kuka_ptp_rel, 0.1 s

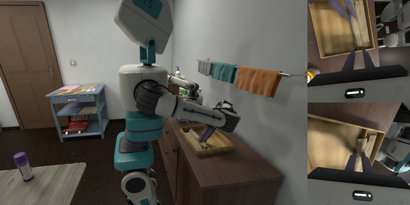R joints 71 7 -89 65 -83 89 -37, 406 9 33, -41 10 -91, -91 -9 40, 23. L joints 74 54 -88 107 -84 73 -39, 397 177 78, -14 -31 -94, -99 -1 15, 30. Torso joints 396. Base. Camera -10 -725 588, 14 93 -35, 99 -15 -2

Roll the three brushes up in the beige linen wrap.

R: PTP_REL {A1 -0.04, A2 -0.23, A3 0.00, A4 -0.46, A5 0.21, A6 0.33, A7 -0.18}
R: GRIP(19.9)
